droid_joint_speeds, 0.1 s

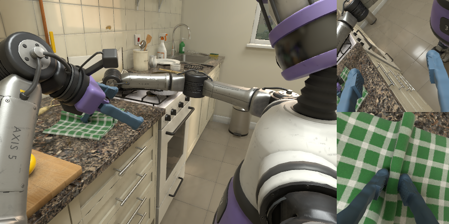R joints 91 21 -88 54 -102 59 19, 762 -173 931, 56 16 -81, 28 -96 1, 16. L joints 77 34 -39 100 -56 90 -53, 409 81 1142, -25 -80 -55, -83 47 -30, 100. Torso joints 142. Camera 158 451 1325, 33 -85 -40, -92 -38 4

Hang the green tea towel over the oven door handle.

[0.03, 0.05, -0.02, 0.11, -0.06, -0.02, 0.07, 0.92, 0.00, 0.01, 0.01, 0.01, 0.00, 0.00, 0.01, 0.00, 0.000]
